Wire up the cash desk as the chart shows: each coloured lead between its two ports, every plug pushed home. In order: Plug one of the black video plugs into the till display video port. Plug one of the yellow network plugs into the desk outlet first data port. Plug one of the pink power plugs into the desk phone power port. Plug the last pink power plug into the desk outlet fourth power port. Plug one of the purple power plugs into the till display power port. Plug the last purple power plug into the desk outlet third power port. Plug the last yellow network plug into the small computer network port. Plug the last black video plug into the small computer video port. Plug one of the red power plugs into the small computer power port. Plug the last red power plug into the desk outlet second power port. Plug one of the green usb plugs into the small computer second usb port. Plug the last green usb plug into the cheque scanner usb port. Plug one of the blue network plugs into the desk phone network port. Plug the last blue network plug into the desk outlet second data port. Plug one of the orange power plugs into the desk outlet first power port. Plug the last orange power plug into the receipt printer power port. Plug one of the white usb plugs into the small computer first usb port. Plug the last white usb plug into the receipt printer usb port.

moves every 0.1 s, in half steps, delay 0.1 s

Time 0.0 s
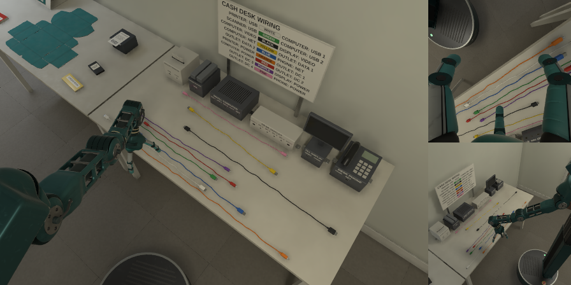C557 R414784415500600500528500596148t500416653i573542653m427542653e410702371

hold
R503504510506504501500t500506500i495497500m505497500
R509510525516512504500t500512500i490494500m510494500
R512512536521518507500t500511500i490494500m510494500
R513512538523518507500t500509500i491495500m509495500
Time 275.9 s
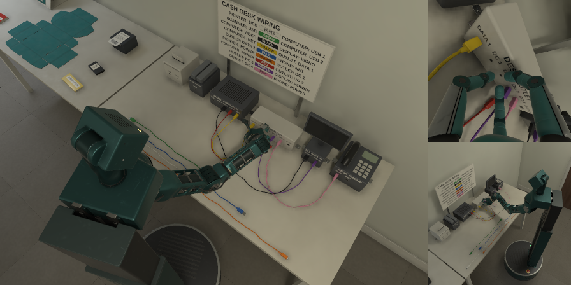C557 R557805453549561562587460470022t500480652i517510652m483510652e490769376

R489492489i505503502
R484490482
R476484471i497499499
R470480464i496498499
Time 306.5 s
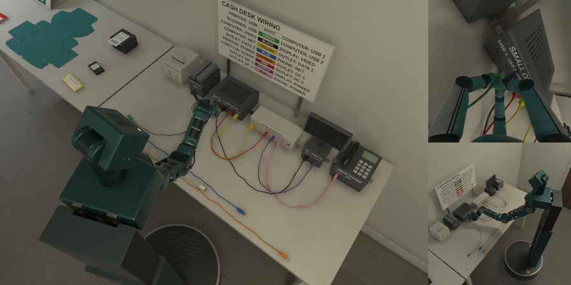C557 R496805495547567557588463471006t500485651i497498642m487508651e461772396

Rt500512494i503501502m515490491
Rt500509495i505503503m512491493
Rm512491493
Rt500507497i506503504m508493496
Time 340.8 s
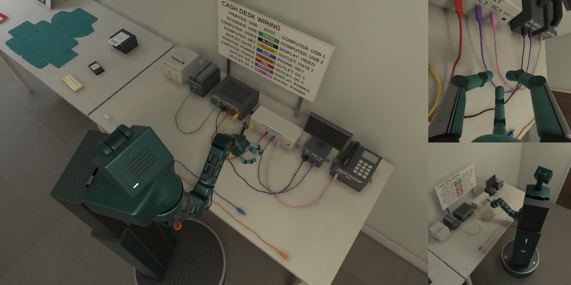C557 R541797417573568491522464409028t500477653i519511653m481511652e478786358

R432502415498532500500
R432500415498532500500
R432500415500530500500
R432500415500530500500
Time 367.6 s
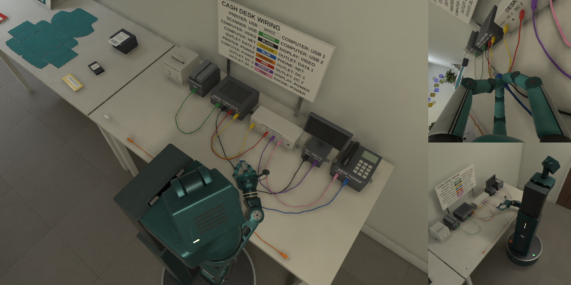C557 R528797407490534593507594466003t500499644i513507651m488507651e496793295

R563500508499540504500i472488480m528488480
R565500508498538504500i472488480m528488480
R567498509495538505500i472488480m528488480
R569500511493538507500i472488480m528488480
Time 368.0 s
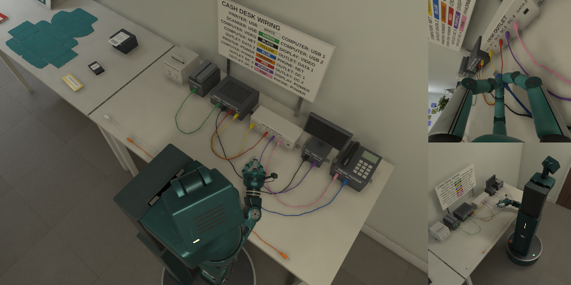C557 R543797409515535592494594465003t500499644i513507651m487507651e496793295

R569502515491538507500i472488480m528488480
R570506523487536506500i471488480m528488480
R569508529485534508500i471488480m528488480
R557506529485528508500i471488480m529488480
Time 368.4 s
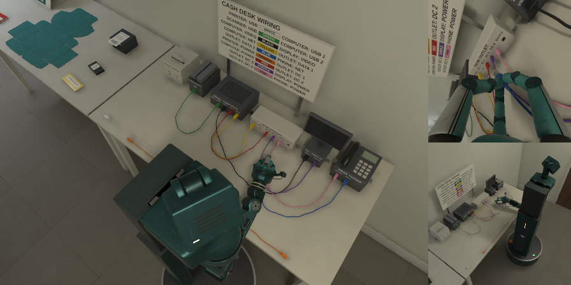C557 R558798413537543582479590462003t500499644i513507651m487507651e499793300

R539508527485518508500i471488479m529488479
R527510524485514508500i471488479m529488479
R527510526485512508500i471488479m529488479
R536514537481514510500i471488479m529488479
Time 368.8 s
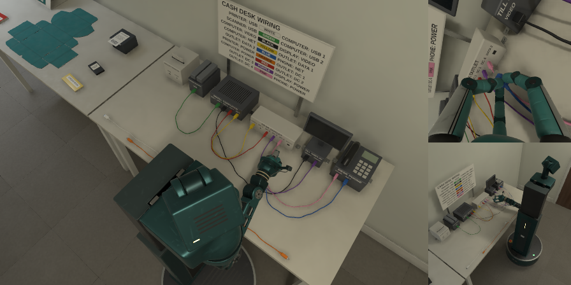C557 R567801418545554571468584456003t500499644i513507651m488507651e505792310

R542518548474516513500i471488479m529488479
R540520549481512510500i471488479m529488479
R533518543489506505500i471488479m529488479
R521512525i471488479m529488479
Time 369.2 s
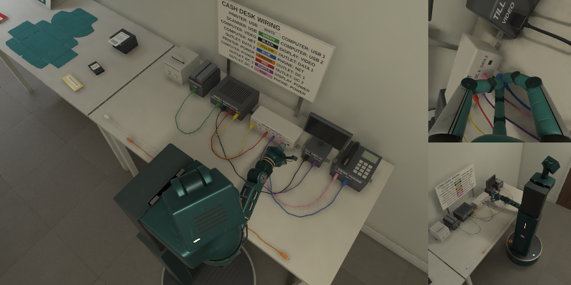C557 R574804427546566559459575449003t500499644i513507651m488507651e511789324

R511502511t500499500i471488479m529488479
Ri471488479m529488479
R500500500t500499501i471488479m529488479
Ri471489480m529489480
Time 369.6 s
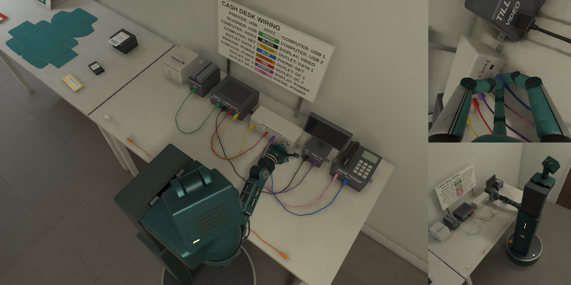C557 R577806430546567558458574448003t500498644i513507651m488507651e514787329

Ri471489480m528489480
Ri471489480m529489480
Ri471489479m529488479
Ri471489479m529488479
Ri471489480m529489480
R502500502i471489480m529489480
R507500505504500497500i471489480m529489480
R511502509507500495500i471489480m529489480
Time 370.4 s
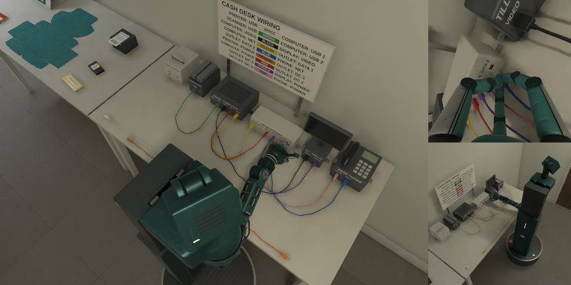C557 R577806430546567558458574448004t500498645i512507651m488507651e514787329

R509502509i471489480m529489480
R505500509i471489480m529489480
R503500506i471489480m529489480
R503498504i471489480m529489480
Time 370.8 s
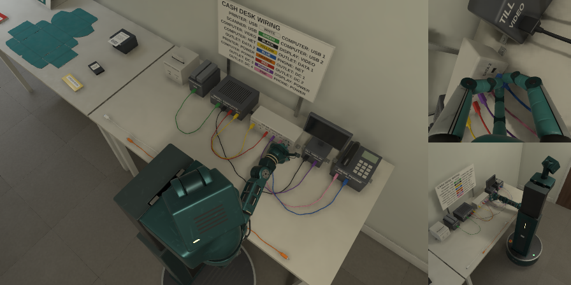C557 R579806432548564560460577450004t500498645i512507651m488507651e514786330

R505498505i471489480m529489480
R505500505i471489480m529489480
R503500504i471489480m529489480
R503500504t500505496i475486482m525486482
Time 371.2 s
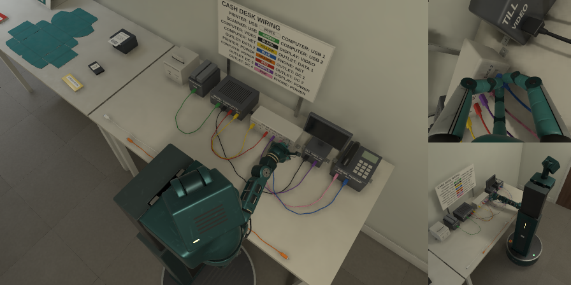C557 R580806433548564560460577450004t500498645i512507651m488507651e515786331

hold
hold
Rt500503498
hold
Rt500506496i470483476m530483476
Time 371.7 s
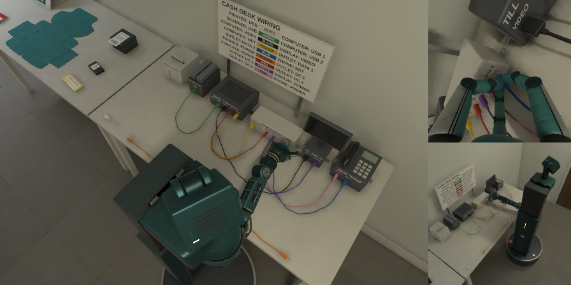C557 R580807434548564560460577450003t500499644i512507651m488507651e515785331

Rt500511492i465480469m535480469
R501500504i464480468m536480468
R503500506i464480467
R505502509m536480467
R507502511t500509494m536480467
R508502513i464480467m536480467
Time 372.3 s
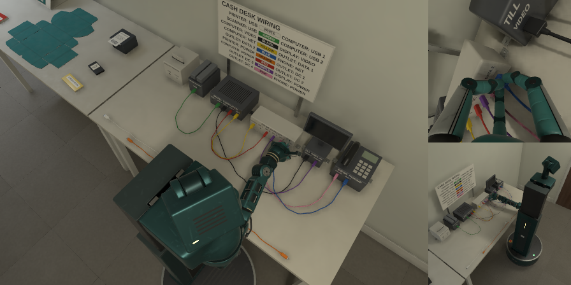C557 R580807434548564560460577450003t500501643i512507651m488507651e516785332

R509502511t500512492m536479468
R510502513
R510502515
R510502515i464479468
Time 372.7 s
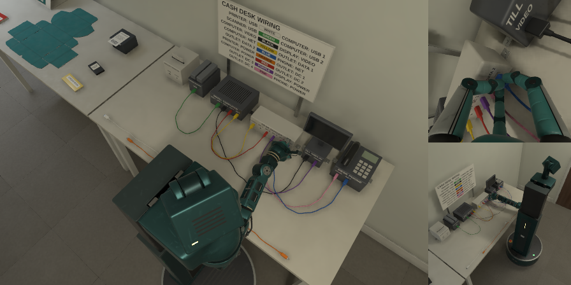C557 R581807435548564560460577450003t500502642i512507651m488507651e516784333

R510504513
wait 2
Rt500511492i462478465m538478465
Rt500512491i461478463m539478463
R510504513i461477462
R512504516m539478462
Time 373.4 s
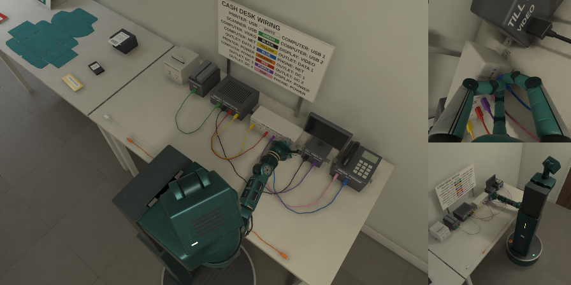C557 R581806435548564560460577450004t500503641i512507650m488507650e517784334

hold
hold
hold
hold
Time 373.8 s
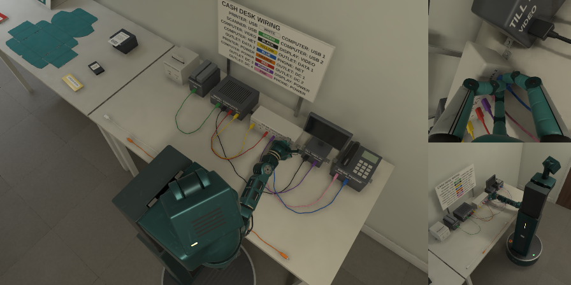C557 R582806436548564560460577450005t500504641i512507650m488507650e517784335

hold
R509504511t500514488i457475455m542476455
Rt500515487i457475453m543475453
R507502511i457475452
hold
R508502513
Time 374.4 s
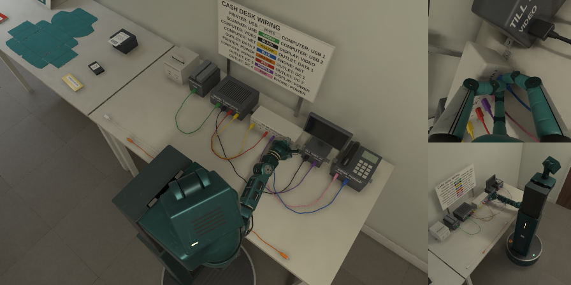C557 R582806436548564560460577450005t500504641i512507650m488507650e517784335

R510502513
hold
hold
R510504513
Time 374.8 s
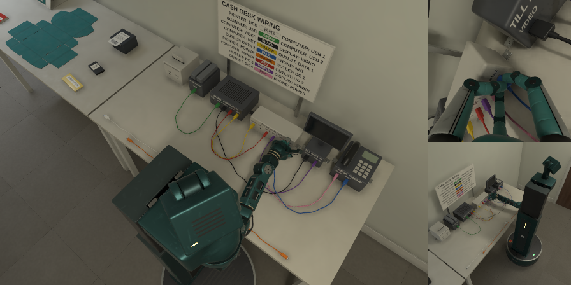C557 R582806436548564560460577450006t500506639i512507650m488507650e517783335

hold
Rt500512491m543475452
hold
hold
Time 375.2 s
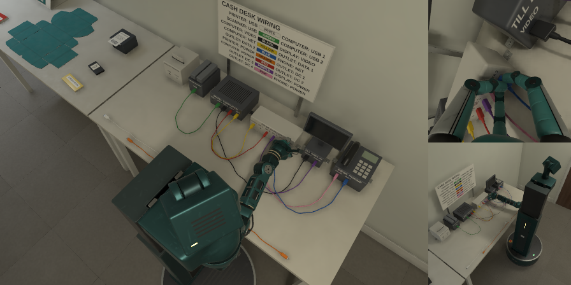C557 R582806436548564560460577450006t500506639i513507650m488507650e518783335

R509506511
R507506511t500509493i463479467m536479467
R501504504t500502499i485491492m514492492
R498502500t500497501i499500500m499500500
R498502500t500494503i501500500m499501500
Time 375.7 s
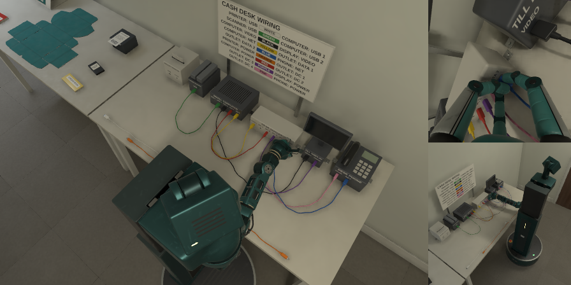C557 R582806436548564560460576450010t500512635i513507651m489507650e517783335

R498502500t500494502i501500499m498501500
Rt500496501i501500499m498501500
Rt500489505i504502500m493504501
R496500498t500482510i506504501m490506502
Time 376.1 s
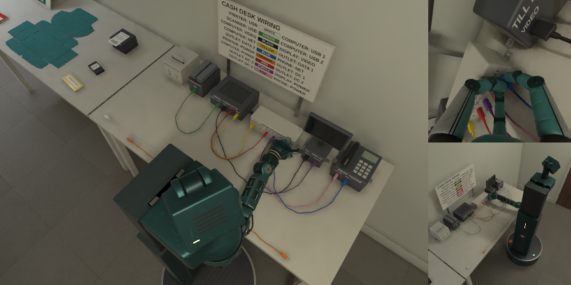C557 R582806436548564560460577450008t500504638i516509651m488507650e517784334

R495498493t500483510i507504501m488507503
R489490491t500487508i503502501m488507503
R486484484i499499500m490506502
R475482473t500495502i497498500m492504501
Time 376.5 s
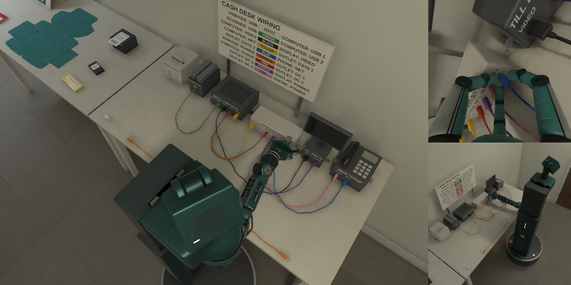C557 R581805435548564560460577450026t500485650i522513652m479512652e516785333

R471480462t500497501i496498500m501500500
R479476463i497498500m506496500
R491474473m508495499
R500484486m507496499
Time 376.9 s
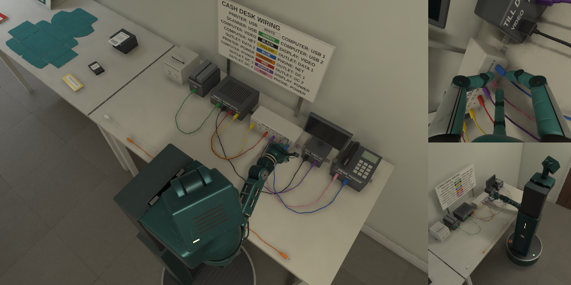C557 R576801429548564560460577450031t500481652i519511652m474515653e512788327

hold
hold
hold
R503508506t500502500i498499500m502499500
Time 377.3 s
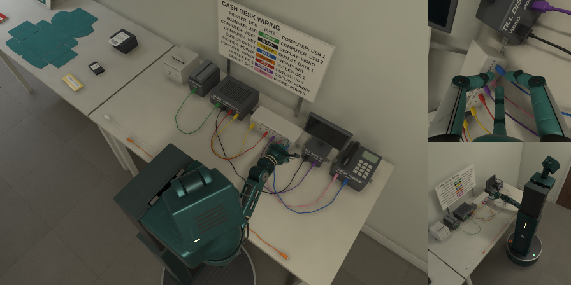C557 R576799427548564560460577450024t500480652i518510652m481511652e512788325

R507520511498500502500i497499499m502499499
R510526515496500503500t500508497i489494495m510494495
R510526515t500499500i499500500m501500500
R507522511498500502500t500506497i492495496m508496496
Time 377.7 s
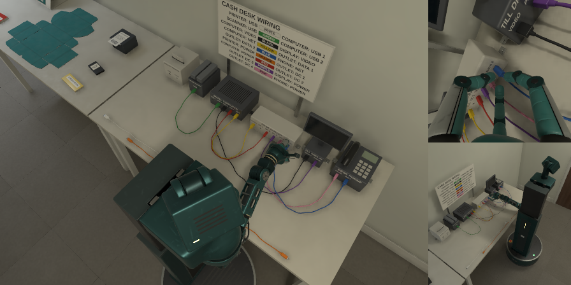C557 R577801428547565559459576449020t500482652i516509652m484510651e513787327

R501520504t500498502i503502503m497502503
R502512502t500498501i502501502m497502502
R502506502t500503499i495497498m504497499
R502502502t500501501i501500501m500500501
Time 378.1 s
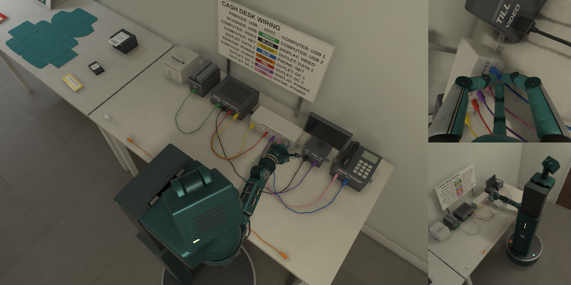C557 R578806430547567558458574448014t500484652i512507652m486508651e514787329

Rt500503499i496497498m504498498
Rt500510496i487493493m512493493
Rt500501500i499500500m501500500
Rt500504499i495497498m505497498
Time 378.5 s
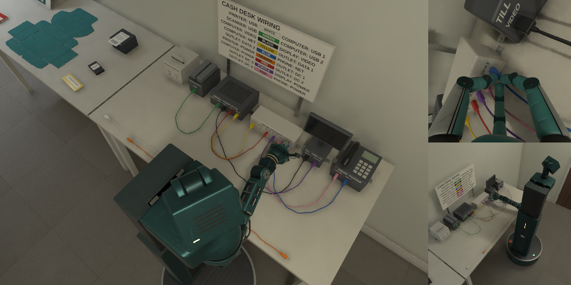C557 R578807430547567558458574448002t500489650i507504649m492505649e514787329

Rt500504498i493496496m507496496
Rt500512493i485491489m516491490
R500500500t500512493i483490488m517490488
Rt500505497i490494494m510494494
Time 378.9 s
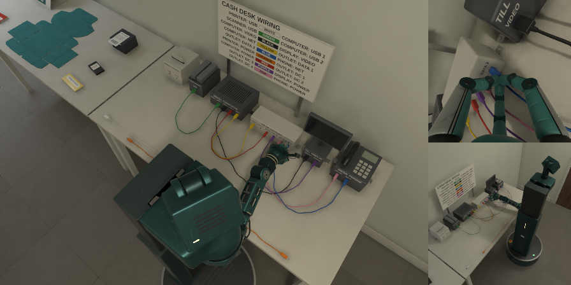C557 R578807430547567558458574448000t500492649i506504649m492504649e514787329

Rt500501500i496498498m503498499
Rt500499501i499499500m500500501
Rt500495502i503502502m496502502
Rt500498501i501500501m499501501
Rt500498502i503502502m498501502
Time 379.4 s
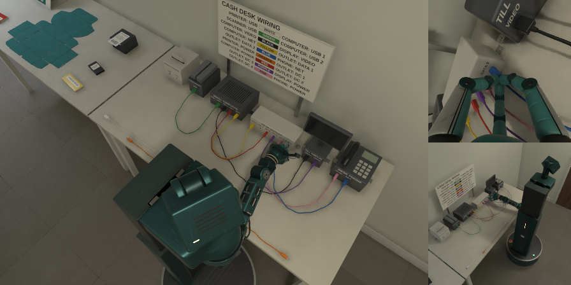C557 R578806430547567558458574448001t500491650i507504650m492504650e514787329

Rt500504499i495497498m505497498
Rt500512494i485491491m515491491
Rt500499501i502501501m499501501
Rt500497502
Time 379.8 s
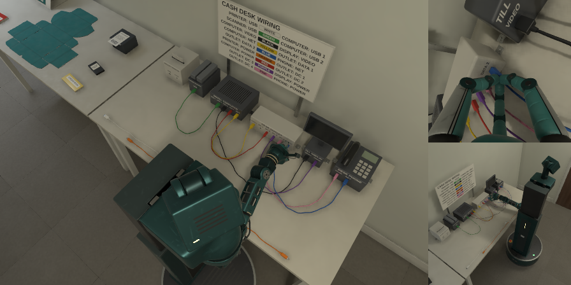C557 R578806430547567558458574448000t500492650i507504651m493504651e514787329

Ri504502502m497502502
hold
R502500502
R505500507
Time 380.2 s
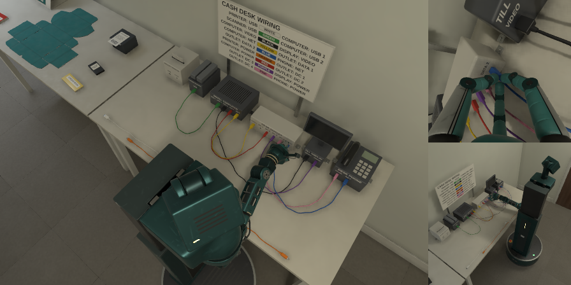C557 R578807430547567558458574448006t500489652i510506652m490506652e514787329

R507500507
R507500507
R505502507m501500500
R505502507i499500500
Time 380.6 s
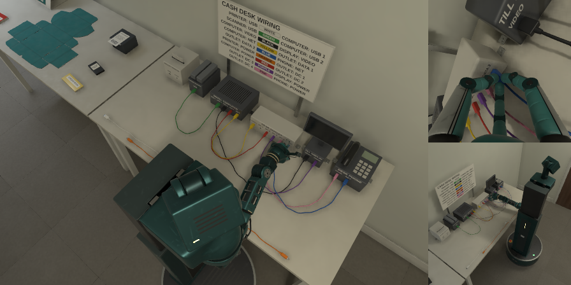C557 R579807432547567558458574448007t500489652i510506653m489506653e515786330

R507500509
R509500511
R509500509
Rm502499500
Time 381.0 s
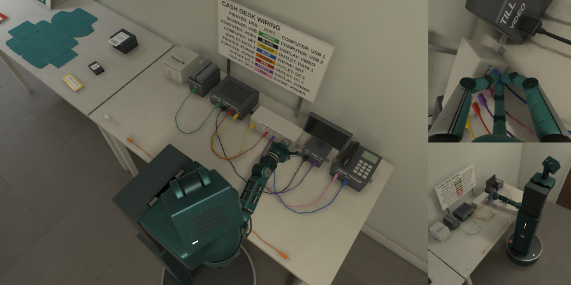C557 R579807432546567558458574448007t500489652i511506653m489506653e515785331

hold
hold
Ri498499499
hold
Rm503498499
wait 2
R509500509
R511500509
R513500512
R514500514i497498500
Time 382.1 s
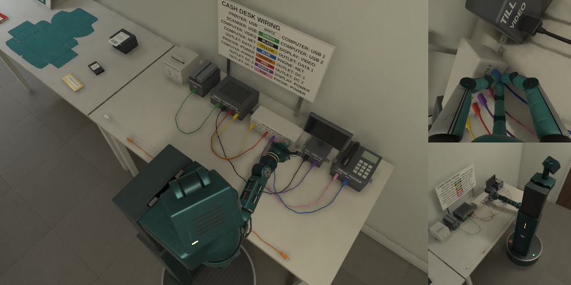C557 R579807433546567558458574448007t500489652i511506652m489506653e516785332

Rm504498499
hold
Rm505497499
R513502512
Ri495497498
